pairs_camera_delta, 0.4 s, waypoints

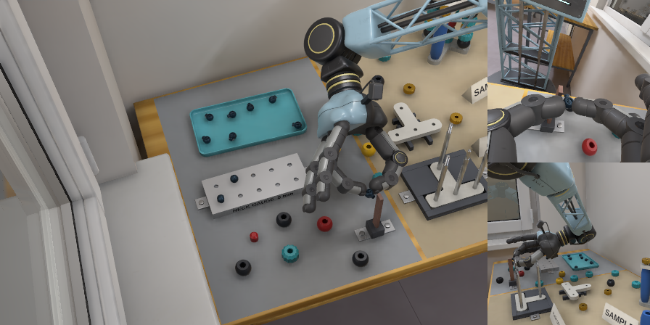R 204 47 1009, 16 93 -34, -96 6 -28, 7, tips 0 -17 158, 30 94 177, 0 14 161, -30 95 176. Base. Camera 1715, -8 -62 -78

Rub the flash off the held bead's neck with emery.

position x=+7 y=+13 z=+11 rotation rx=-0.1 ry=-0.1 rz=+2.8 grip=-7 thumb thumb_x=+0 thumb_y=+9 thumb_z=-6 index index_x=+0 index_y=+0 index_z=+0 middle middle_x=+0 middle_y=-17 middle_z=-10 ring ring_x=+0 ring_y=+0 ring_z=+0 | base forward=+0 left=+0 turn_left=+0.0
